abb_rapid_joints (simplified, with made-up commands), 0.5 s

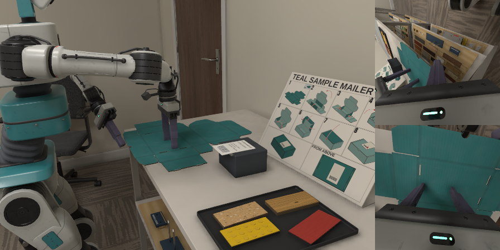R joints 83 19 -101 84 85 -77 67, 480 -62 15, 0 0 -100, 1 100 0, 84. L joints 48 64 -98 132 26 -27 114, 311 78 -11, 30 -65 -70, -29 64 -71, 0. Torso joints 362. Base. Camera 146 -1129 462, 34 88 -33, 93 -37 -5
T_ROB_R: MoveAbsJ [82.7,18.6,-100.6,83.6,84.6,-76.5,66.9], v10, fine, tool0;
T_ROB_R: g_MoveTo 84.2;
T_ROB_L: MoveAbsJ [48.3,64.5,-98.3,131.9,25.6,-27.2,114.4], v10, fine, tool0;
T_ROB_L: g_MoveTo 0.0;
Set_torso [361.7];
Set_base [0.0,0.0,0.0];

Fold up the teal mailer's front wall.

T_ROB_R: MoveAbsJ [81.6,18.3,-101.2,82.5,84.1,-75.4,66.3], v20, fine, tool0;
T_ROB_R: g_MoveTo 84.1;
T_ROB_L: MoveAbsJ [52.1,64.9,-98.7,132.8,30.8,-28.1,112.2], v40, fine, tool0;
Set_torso [360.7];
Set_base [0.1,0.1,0.0];
